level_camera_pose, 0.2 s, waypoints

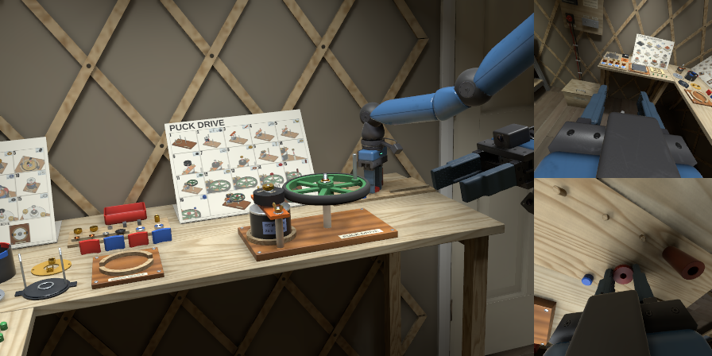R 293 507 1688, 0 100 0, 61 0 79, 34. L 238 224 740, -94 20 -29, -30 0 96, 56. Base. Camera 531, -2 26 97, 100 7 0
R573627672500600500561500579034 L559556435406520471470500596056 B500500500

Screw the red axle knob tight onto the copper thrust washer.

R573627672500600500561500579000
